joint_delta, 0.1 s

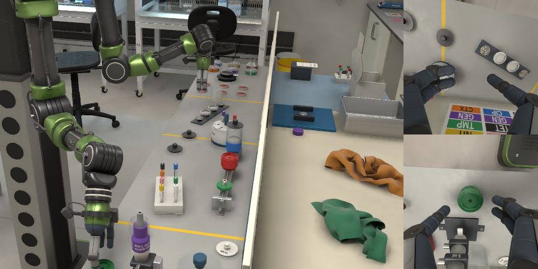R joints 44 -5 103 -26 -66 -138, 343 -533 887, 0 0 -100, -14 99 0, 74, tips 0 -46 146, 12 45 147, -12 45 147. L joints 16 0 116 -40 -103 -115, 423 392 996, 0 0 -100, -9 100 0, 51, tips 0 36 133, 12 -33 132, -12 -32 132. Torso joints 737. Base. Camera 707 -1334 1622, -14 89 -43, 98 18 3

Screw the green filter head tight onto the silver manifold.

R500500500500500500500t500500500i500500500m500500500 L551501420490515606495t500497497i500502498m500502498 B500500500
